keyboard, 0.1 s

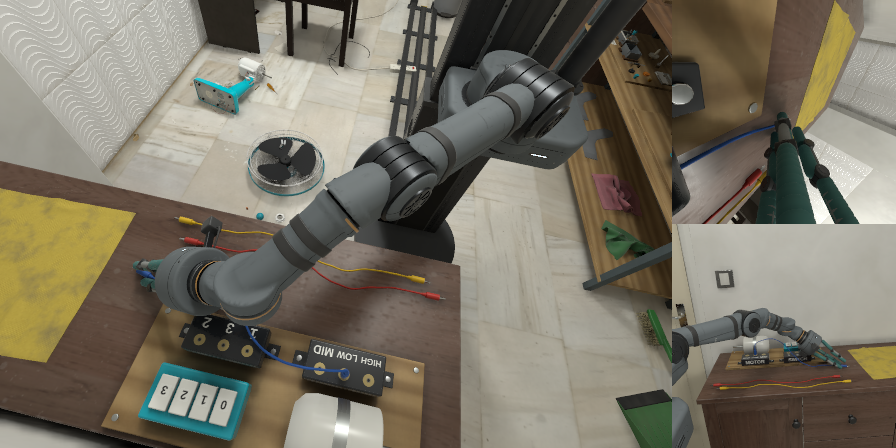R -297 571 222, -75 60 29, -60 -41 -69, 24. Camera 594, 8 85 51, 100 -9 0

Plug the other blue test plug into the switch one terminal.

> a1 r1
